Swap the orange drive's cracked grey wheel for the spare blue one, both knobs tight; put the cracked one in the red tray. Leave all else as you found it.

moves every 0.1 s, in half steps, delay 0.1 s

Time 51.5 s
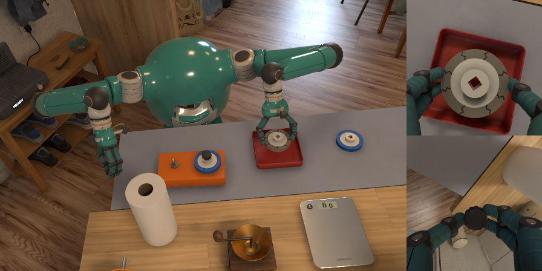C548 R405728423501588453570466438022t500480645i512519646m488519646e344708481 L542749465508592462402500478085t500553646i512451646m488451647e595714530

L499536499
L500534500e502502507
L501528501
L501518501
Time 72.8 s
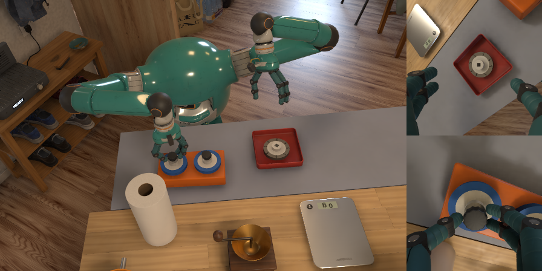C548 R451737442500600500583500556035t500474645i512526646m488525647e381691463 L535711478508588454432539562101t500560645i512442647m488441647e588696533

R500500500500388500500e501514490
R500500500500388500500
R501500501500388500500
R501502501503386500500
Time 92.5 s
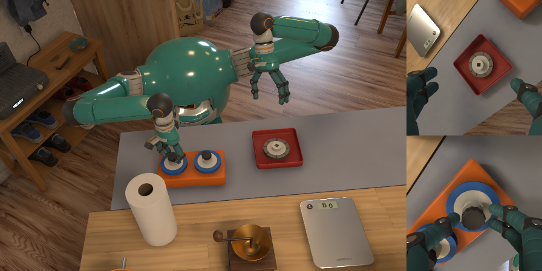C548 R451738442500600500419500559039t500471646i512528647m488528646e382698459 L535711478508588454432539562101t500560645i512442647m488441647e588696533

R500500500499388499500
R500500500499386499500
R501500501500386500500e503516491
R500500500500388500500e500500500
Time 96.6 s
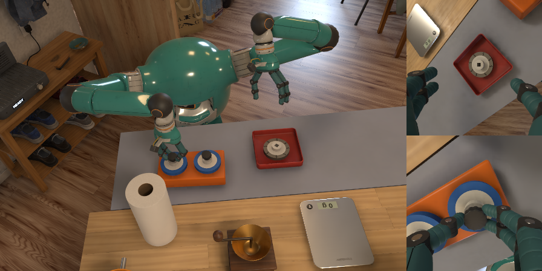C548 R452738442500600500420500560021t500480645i512518646m488519646e382689464 L535711478508588454432539562101t500560645i512442647m488441647e588696533

R499502501500608500500
R499502501501606501500e500500500 L500500500
R499502501501606501500e500504497
R499502501500606500500
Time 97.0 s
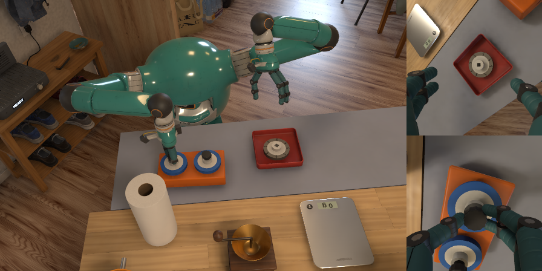C548 R452738442500600500487500599021t500480645i512518646m488519646e381689464 L535711478508588454432539562101t500560645i512442647m488441647e588696533

R500502503500602500500e500504497
R500500503500584500500
R501502501501562501500
R501502501500544500500t500526488m500481492
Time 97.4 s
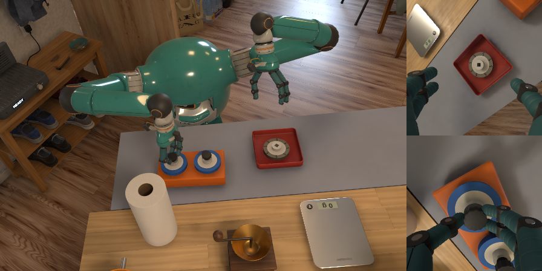C548 R451738442500600500551500586021t500480645i512518646m488519646e381688464 L535711478508588454432539562101t500560645i512442647m488441647e588696533

R501500501500532500500
R501500501500528500500
R501502501500526500500e501506496
R501502501500520500500
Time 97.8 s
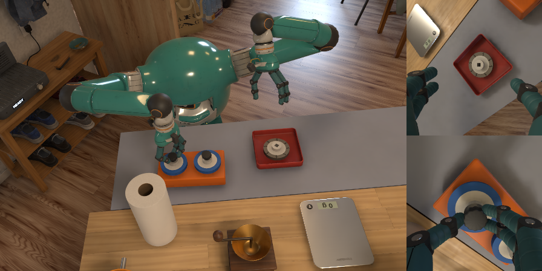C548 R451738442500600500568500573021t500480645i512518646m488519646e381688465 L535711478508588454432539562101t500560645i512442647m488441647e588696533

R501500501500514500500
R501500501500510500500e500508494
R503502500500510500500
R503500500500510500500
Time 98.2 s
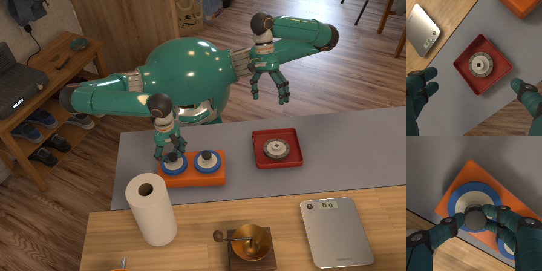C548 R451738442500600500576500565022t500480645i512518646m488519646e381689464 L535711478508588454432539562101t500560645i512442647m488441647e588696533

R500500500500496500500
hold
hold
hold
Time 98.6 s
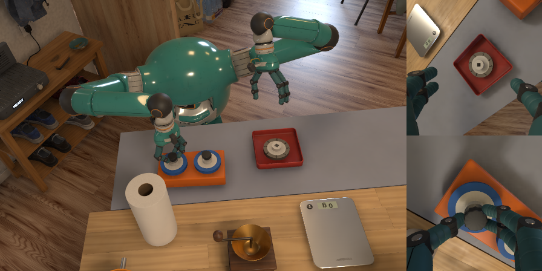C548 R451738442500600500575500566022t500480645i512518646m488519646e381690463 L535711478508588454432539562101t500560645i512442647m488441647e588696533

hold
R500500500500496500500t500514495i500490497m500489497
R500500500500490500500t500499500i500499500m500499500
R500500500500492500500t500499500i500501500m500501500
Rt500498500i500502500m500503500
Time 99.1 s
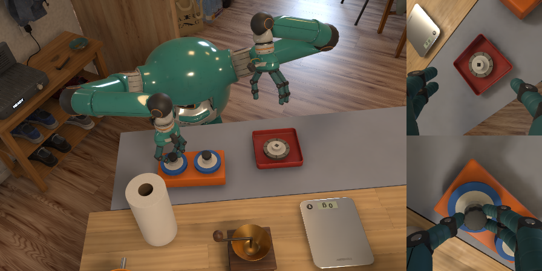C548 R451738442500600500571500570025t500478645i512520646m488520646e381690463 L535711478508588454432539562101t500560645i512442647m488441647e588696533

Rt500497500i500504500m500504500
R499500499t500492500i500509500m500508500
R500490500t500492500i500510500m500508500
R503478500500498500500i500506500m500505500
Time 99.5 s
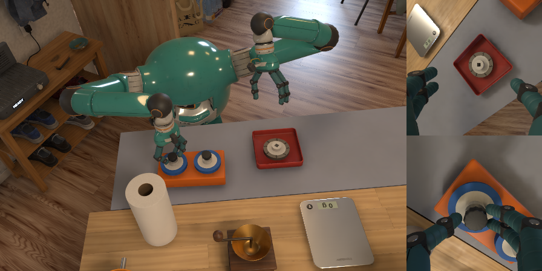C548 R451737442500600500572500570039t500471645i512527646m488528646e381690463 L535711478508588454432539562101t500560645i512442647m488441647e588696533

R514468499500492500500
R527468500500486500500
R545474501500478500500
R561484502500470500500e558488494
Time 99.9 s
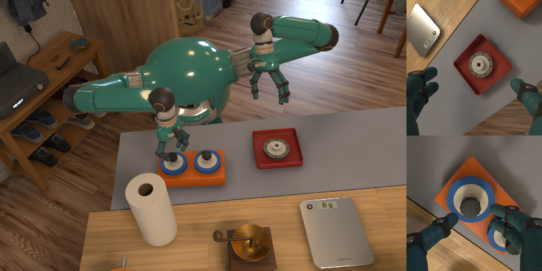C548 R457731442500600500564500577044t500469645i512530646m488529646e387688463 L535711478508588454432539562101t500560645i512442647m488441647e588696533

R569492502500466500500
R574496503500464500500
R572498502500464500500
R565498500500468500500
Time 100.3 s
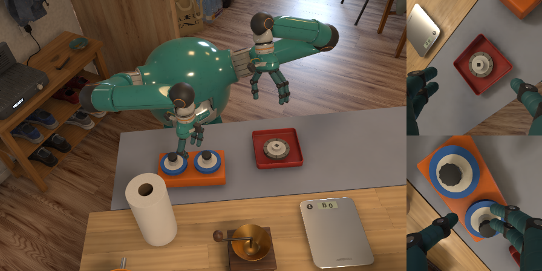C548 R472730442499600500542500591044t500469645i512530646m488529646e402687461 L535711478508588454432539562101t500560645i512442647m488441647e588696533

R551498501500474497500
R534500502500482497500
R517500499500490500500
R506500500
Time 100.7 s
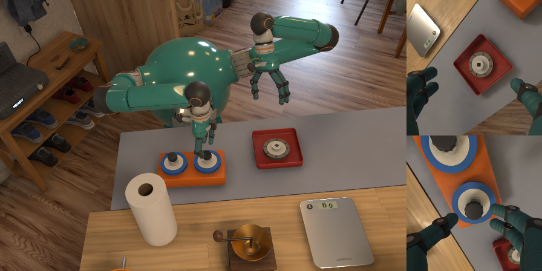C548 R480729442500600500529500596044t500469645i512530646m488529646e410688460 L535711478508588454432539562101t500560645i512442647m488441647e588696533

hold
hold
R499510499
R500520497t500504500i500497500m500497500
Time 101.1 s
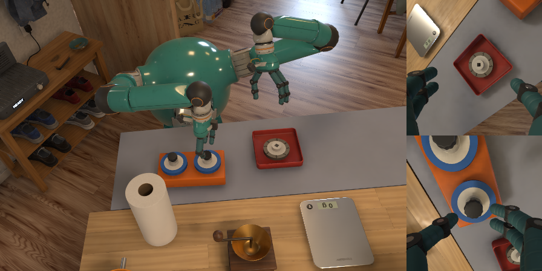C548 R480729443500600500528500596044t500469645i512530646m488529646e410688460 L535711478508588454432539562101t500560645i512442647m488441647e588696533

R500532497t500500501i500500501m500501500
R501536499t500504499i500496499m500497499
R500530500t500503500i500497500m500497500
R500522500t500512500i500489500m500489501
